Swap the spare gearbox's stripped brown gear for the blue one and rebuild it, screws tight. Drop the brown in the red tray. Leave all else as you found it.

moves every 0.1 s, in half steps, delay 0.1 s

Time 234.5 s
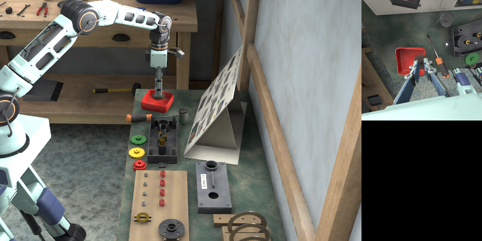C534 R481739660500600499502499400016e423643599

R499552528
R500558510
R500548502
R500530500500500500514
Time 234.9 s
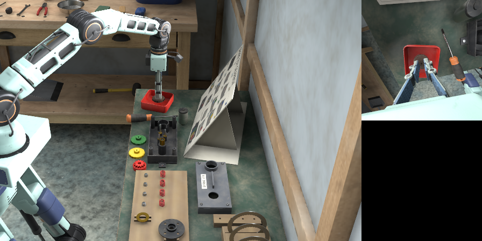C534 R480750668500600500502500400016e425653605

R500512498
hold
R500500500
hold
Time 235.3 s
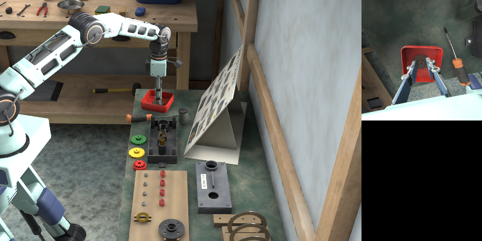C534 R480754668500600499502499400030e425655605

hold
hold
R500484500
R500464498
R500438494
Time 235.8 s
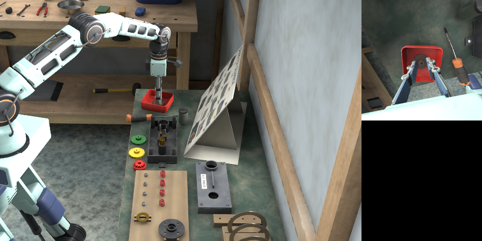C534 R480753668500600499502499400030e425655605

R499422484500502500500
R500432460500508500500
R499454432500514500500
R499480402500518500500
